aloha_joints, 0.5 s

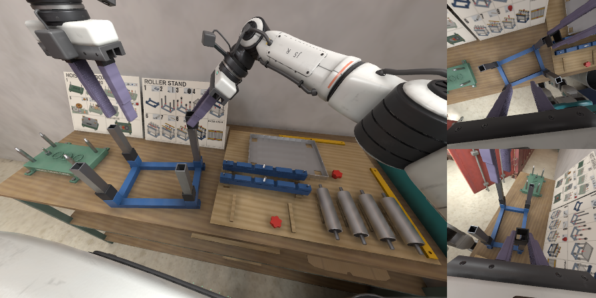R joints 98 -12 -85 38 -54 76 -58, 500 217 267, -20 62 -76, 96 29 -1, 32. L joints 126 65 -94 104 -67 114 -137, 380 340 338, 0 0 -100, 0 -100 0, 50. Torso joints 397. Base. Head 15 45. Camera 148 22 529, 68 19 -71, 27 -96 0
[2.207, 1.137, -1.642, 1.819, -1.166, 1.983, -2.382, 0.39, 1.702, -0.210, -1.482, 0.658, -0.942, 1.333, -1.018, 0.25, 0.397, 0.000, 0.000, 0.000, 0.270, 0.790]

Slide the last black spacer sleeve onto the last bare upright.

[2.207, 1.137, -1.642, 1.819, -1.165, 1.983, -2.383, 0.39, 1.702, -0.274, -1.485, 0.562, -0.951, 1.322, -1.024, 0.00, 0.398, 0.000, 0.000, 0.000, 0.269, 0.790]
